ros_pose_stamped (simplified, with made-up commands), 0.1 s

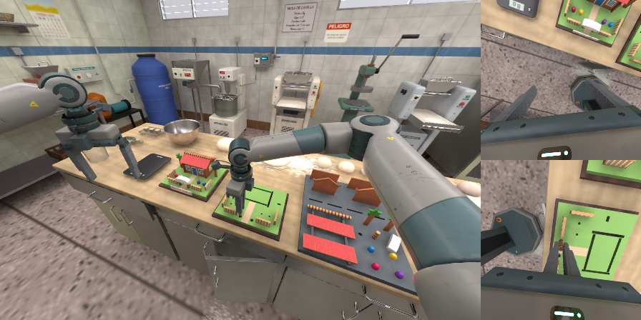R 547 -42 78, 0 0 -100, 89 -45 0, 11. L 575 366 252, 0 0 -100, 0 -100 0, 128. Base. Camera 144 -6 593, 81 -7 -58, -9 -100 0
right_pose: {position: {x: 0.5473, y: -0.0424, z: 0.0775}, orientation: {x: -0.852, y: -0.523, z: 0.000, w: 0.001}}
right_gripper: {position: 0.0110}
left_pose: {position: {x: 0.5752, y: 0.3662, z: 0.2518}, orientation: {x: 1.000, y: 0.000, z: -0.001, w: 0.000}}
left_gripper: {position: 0.1280}
base: {forward: 0.0000, left: 0.0000, turn_left: 0.000}

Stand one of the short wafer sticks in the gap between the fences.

right_pose: {position: {x: 0.5473, y: -0.0423, z: 0.0747}, orientation: {x: -0.852, y: -0.523, z: 0.000, w: 0.002}}
right_gripper: {position: 0.0082}
left_pose: {position: {x: 0.5752, y: 0.3661, z: 0.2519}, orientation: {x: 1.000, y: 0.000, z: -0.001, w: 0.000}}
base: {forward: -0.0002, left: 0.0000, turn_left: 0.000}
